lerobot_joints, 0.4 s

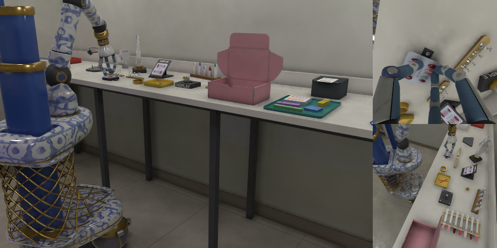R joints 41 15 46 108 -20 53 38, 507 -30 843, 18 -8 -98, 90 -39 20, 19, tips 0 -35 147, 8 4 147, -7 4 147. Torso joints 332. Base. Camera -1297 -922 1153, 92 24 -30, 24 -97 -1
{"j1.pos": 40.8, "j2.pos": 15.1, "j3.pos": 45.9, "j4.pos": 108.1, "j5.pos": -20.4, "j6.pos": 52.5, "j7.pos": 38.0, "grip.pos": 13, "thumb_x.pos": 0.0, "thumb_y.pos": -35.0, "thumb_z.pos": 146.6, "index_x.pos": 7.5, "index_y.pos": 4.3, "index_z.pos": 147.0, "middle_x.pos": -7.4, "middle_y.pos": 4.4, "middle_z.pos": 147.1, "t1.pos": 331.6, "forward.pos": 0.0, "left.pos": 0.0, "turn_left.pos": 0.0}

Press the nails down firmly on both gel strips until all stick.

{"j1.pos": 40.7, "j2.pos": 15.2, "j3.pos": 45.8, "j4.pos": 108.2, "j5.pos": -20.5, "j6.pos": 52.3, "j7.pos": 38.1, "grip.pos": 12, "thumb_x.pos": 0.0, "thumb_y.pos": -35.8, "thumb_z.pos": 146.0, "index_x.pos": 7.1, "index_y.pos": 4.3, "index_z.pos": 147.0, "middle_x.pos": -6.8, "middle_y.pos": 4.2, "middle_z.pos": 146.9, "t1.pos": 331.6, "forward.pos": 0.0, "left.pos": 0.0, "turn_left.pos": 0.0}
